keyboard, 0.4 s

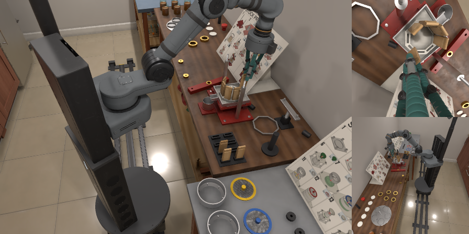R 307 681 902, -8 100 -3, -97 -9 -21, 14. Base. Camera 1648, -1 72 69, 100 1 0

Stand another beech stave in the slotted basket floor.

> a46 f13 w34 x14
